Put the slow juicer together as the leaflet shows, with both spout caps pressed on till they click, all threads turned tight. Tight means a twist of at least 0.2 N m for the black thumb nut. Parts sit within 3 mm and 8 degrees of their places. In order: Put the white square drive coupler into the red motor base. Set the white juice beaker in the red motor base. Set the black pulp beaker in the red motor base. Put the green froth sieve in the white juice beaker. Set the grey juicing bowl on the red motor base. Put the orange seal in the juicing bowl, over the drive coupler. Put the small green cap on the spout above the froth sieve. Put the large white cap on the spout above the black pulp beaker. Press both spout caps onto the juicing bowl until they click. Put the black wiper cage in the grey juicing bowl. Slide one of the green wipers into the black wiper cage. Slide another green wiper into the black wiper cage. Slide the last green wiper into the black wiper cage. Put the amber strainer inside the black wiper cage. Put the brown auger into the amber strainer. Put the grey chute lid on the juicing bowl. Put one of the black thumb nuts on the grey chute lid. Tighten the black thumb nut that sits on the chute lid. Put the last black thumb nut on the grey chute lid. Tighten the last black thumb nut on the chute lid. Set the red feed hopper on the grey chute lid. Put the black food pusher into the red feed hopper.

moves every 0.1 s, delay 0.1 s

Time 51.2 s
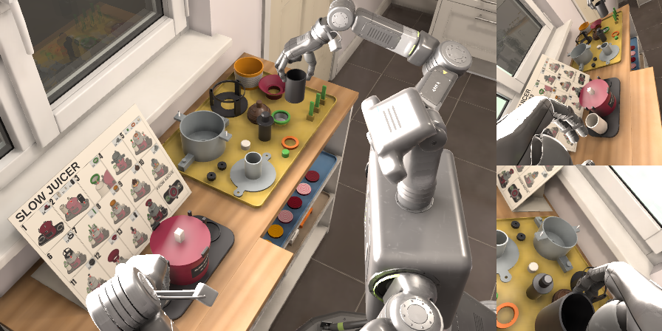C548 R533739549501600501400500506050t515513624i524578625m506578625r490541557l478542552e629713530 L464703357500600500507500400030t515475624i524431625m506431625r490460566l479461560e505709300

R464502450499508501500t503531493r500502499l500500499
R464502450500508501500
R465502451500508500500e458503520
R465502450499508500500e448510522
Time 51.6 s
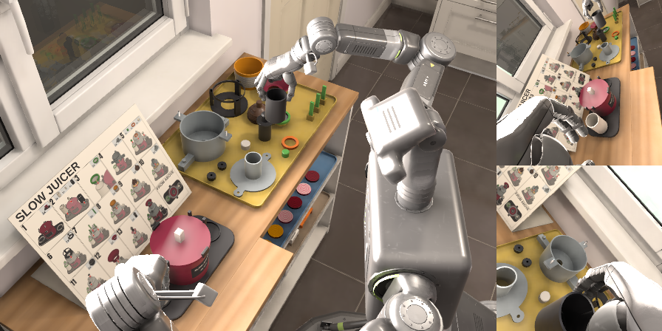C548 R519740529500600501401500517050t515513624i524578625m506578625r490543556l478542551e620710535 L464703357500600500507500400030t515475624i524431625m506431625r490460566l479461560e505709300

R464502450499508501500
R464502451500508501500
R465503450500508500500
R465502450500508500500
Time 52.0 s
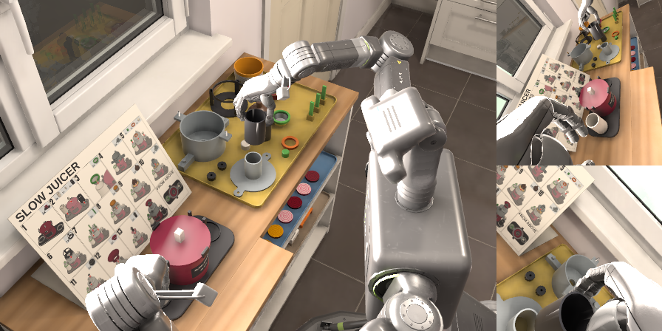C548 R504742509500600500404500527050t515513624i524578625m506578625r490543556l478542551e596714544 L464703357500600500507500400030t515475624i524431625m506431625r490460566l479461560e506708300

R465502450500508500500
R466505450500509500500
R468509449500510500500
R472513448500509500500e429504469
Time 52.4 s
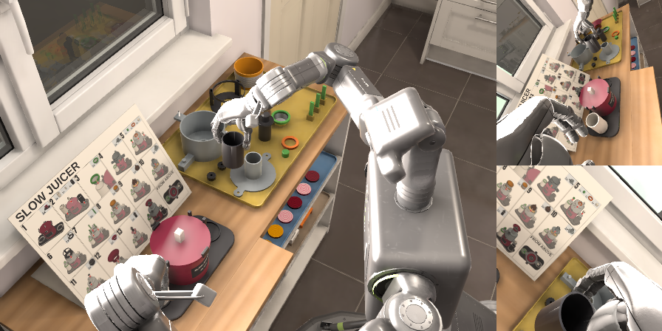C548 R490744489500600500408500539050t515513624i524578625m506578625r490543556l478542551e561721541 L463703357500600500507500400030t515475624i524431625m506431625r490460566l479461560e506708300

R475517448500507500500e442493470
R479522450500504501500e452486469
R482527451500503501500e458490470
R486530455500503500500e462500468
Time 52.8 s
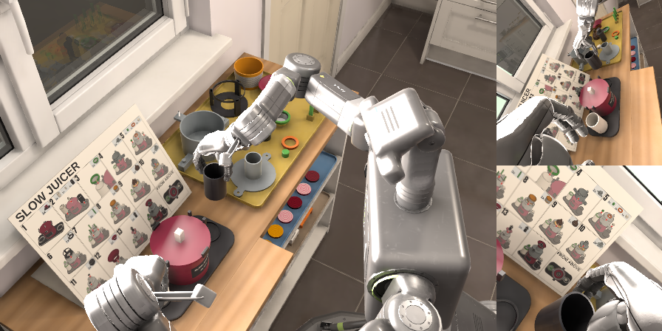C548 R479752468500600500412500547050t515513624i524578625m506578625r490543556l478542551e535720529 L463703356500600500507500400030t515475624i524431625m506431625r490460566l479461560e506708300

R490530459499503500500e468501469
R494526469e477502475
R497518480e486503484
R500509491
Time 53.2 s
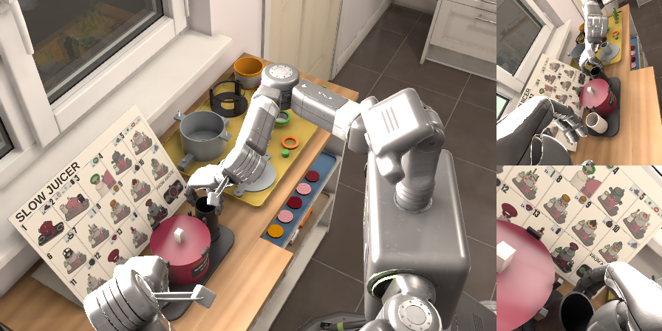C548 R475764453501600500413500550050t515513624i524578625m506578625r490543556l478542551e522720517 L463703356500600500507500400030t515475624i524431625m506431625r490460566l479461560e506708300

R501502497500501500500
hold
hold
hold
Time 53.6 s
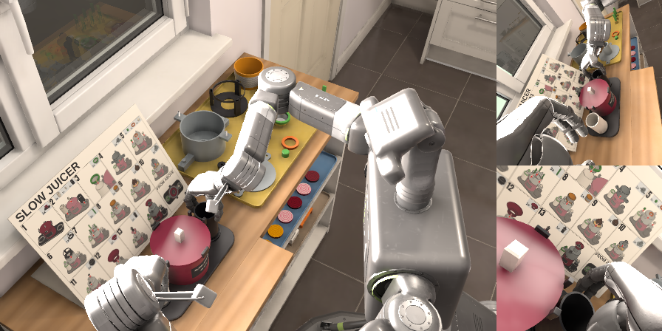C548 R475765452501600500414500551050t515513624i524578625m506578625r490543556l478542551e520721514 L464703356500600500507500400030t515475624i524431625m506431625r490460566l479461560e506709300

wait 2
R502499502
R502499503
hold
Rt501531493
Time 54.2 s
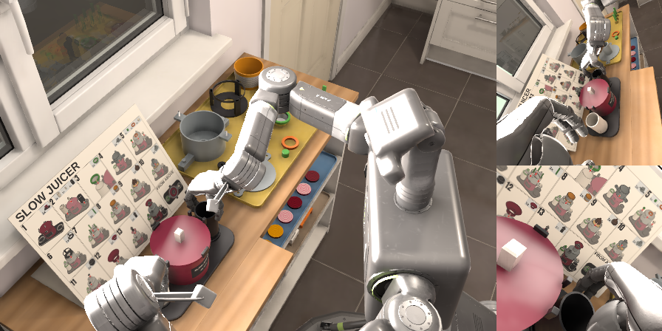C548 R475765452501600500414500551050t515513624i524578625m506578625r490543556l478542551e520721515 L463703356500600500507500400030t515475624i524431625m506431625r490460566l479461560e506709300

hold
hold
R501501500
R501504500501500500500
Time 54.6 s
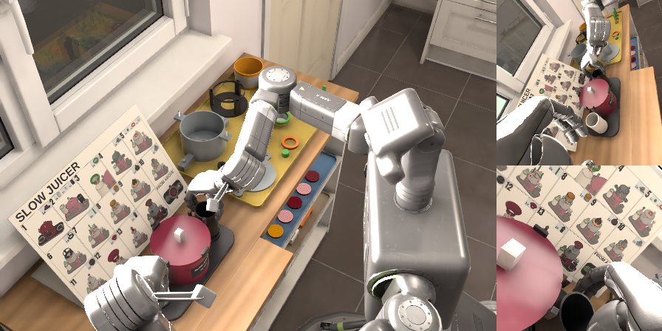C548 R475765452501600500414500551050t515513624i524578625m506578625r490543556l478542551e520721515 L463703356500600500507500400030t515475624i524431625m506431625r490460566l479461560e506709300

R501506500
R501505500
R501505500
R501505501
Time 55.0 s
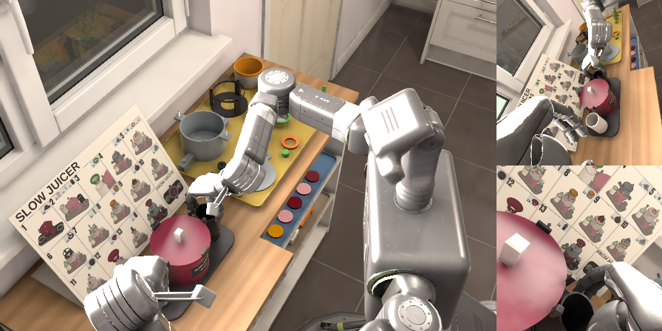C548 R475768452501600501414500551050t515513624i524578625m506578626r490543556l478542551e520722514 L463703356500600500507500400030t515475624i524431625m506431625r490460566l479461560e506709300

R501503501
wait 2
Rt502524496i499488499m500487497
Rt501508499i500496499m500496499
Rt500499500i500501500m500501500
Rt500499500m500501500
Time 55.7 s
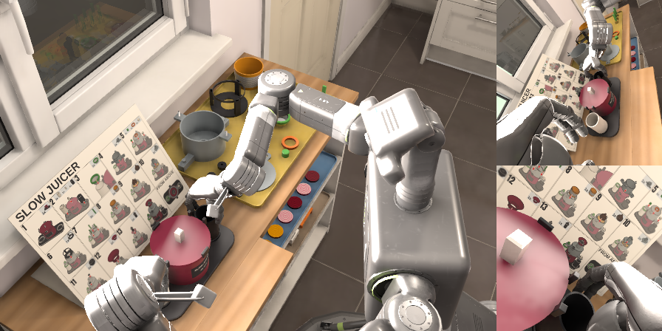C548 R475769452501600501414500551051t515512624i524578625m506578626r490543556l478542551e520723514 L463703356500600500507500400030t515475624i524431625m506431625r490460566l479461560e506709300

Rt500499500i499502500m500502500
Rt500499500i500502500m500502500
Rt500495500i500506500m500505500r500499501l500499501
R501497501t500491500i500510500m500510500r500499502
R502488503m500509500r500498506l501498505
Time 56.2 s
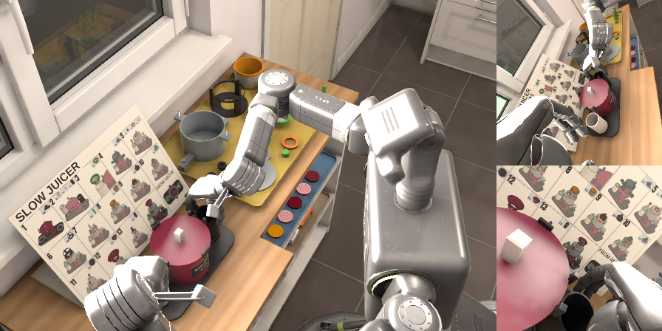C548 R475769452501600501414500551061t515507624i524584625m506584626r490543556l478541551e520723514 L463703356500600500507500400030t515475624i524431625m506431625r490460566l479461560e506709300

R503479507500499500500t500496500r500499504l501499504
R508477521500496500500r500499506l501499506
R513482535500492500500r500499505
R519490547500489500500r500498503l500499503e549493544
